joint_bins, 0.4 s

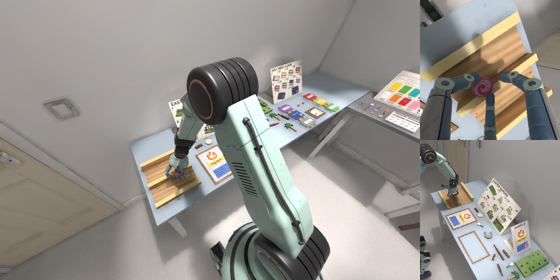R joints -9 32 113 37 30 -56, 434 156 75, 0 32 -95, 84 51 17, 43, tips 0 -30 147, 25 14 146, -26 16 147. Torso joints 289. Base. Camera 40 172 734, 58 -32 -75, -48 -88 0

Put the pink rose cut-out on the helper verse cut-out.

164 118 150 119 122 101 74 128 128 128 128 128 128 128 128 128 128 128 128 128
